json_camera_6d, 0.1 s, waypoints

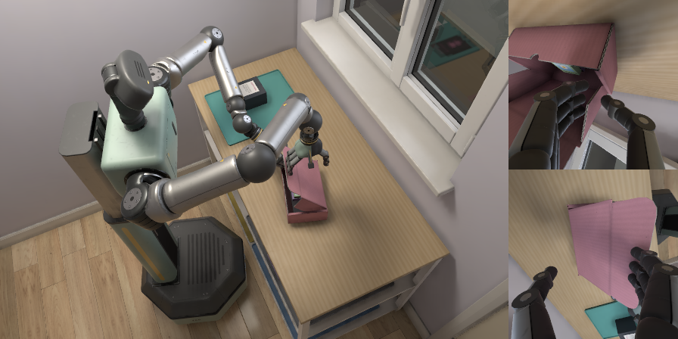R 189 -17 1451, 8 56 83, -99 12 1, 112, tips 0 -66 145, 23 63 147, 0 63 147, -23 63 147. L 138 -41 1619, 78 58 23, 28 -66 70, 22, tips 0 21 144, 23 -16 146, 0 -19 146, -23 -19 146. Base. Camera 2202, -7 -55 -83
{"right": {"position": [0.189, -0.017, 1.451], "rotation": [0.093, 0.821, -0.564, -0.993, 0.120, 0.011], "gripper": 0.112, "thumb": [0.000, -0.066, 0.145], "index": [0.023, 0.063, 0.147], "middle": [0.000, 0.063, 0.147], "ring": [-0.023, 0.063, 0.147]}, "left": {"position": [0.138, -0.041, 1.619], "rotation": [-0.553, 0.484, 0.678, 0.281, -0.657, 0.699], "gripper": 0.022, "thumb": [0.000, 0.021, 0.144], "index": [0.023, -0.016, 0.146], "middle": [0.000, -0.019, 0.146], "ring": [-0.023, -0.019, 0.146]}, "base": [0.000, 0.000, 0.000]}

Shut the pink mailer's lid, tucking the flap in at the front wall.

{"right": {"position": [0.189, -0.017, 1.452], "rotation": [0.084, 0.823, -0.561, -0.993, 0.114, 0.018], "gripper": 0.112, "thumb": [0.000, -0.066, 0.145], "index": [0.023, 0.063, 0.147], "middle": [0.000, 0.063, 0.147], "ring": [-0.023, 0.064, 0.147]}, "left": {"position": [0.138, -0.042, 1.619], "rotation": [-0.553, 0.484, 0.678, 0.281, -0.658, 0.699], "gripper": 0.023, "thumb": [0.000, 0.021, 0.145], "index": [0.023, -0.019, 0.146], "middle": [0.000, -0.020, 0.146], "ring": [-0.023, -0.020, 0.146]}, "base": [0.000, -0.001, 0.001]}
